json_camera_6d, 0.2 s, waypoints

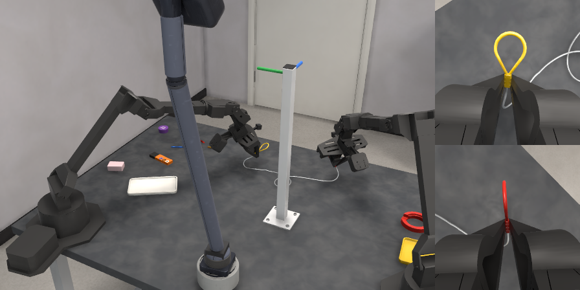R 371 62 1520, -3 64 77, 95 -22 22, 4. L 124 32 1584, 40 71 58, 37 45 -81, 5. Camera 851, -2 -87 -49
{"right": {"position": [0.371, 0.062, 1.520], "rotation": [-0.314, -0.734, 0.602, 0.949, -0.222, 0.224], "gripper": 0.004}, "left": {"position": [0.124, 0.032, 1.584], "rotation": [0.842, -0.533, 0.082, 0.365, 0.453, -0.813], "gripper": 0.005}}

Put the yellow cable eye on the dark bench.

{"right": {"position": [0.372, 0.075, 1.529], "rotation": [-0.318, -0.719, 0.618, 0.948, -0.229, 0.222], "gripper": 0.000}, "left": {"position": [0.123, 0.045, 1.594], "rotation": [0.848, -0.520, 0.097, 0.373, 0.458, -0.807], "gripper": 0.000}}
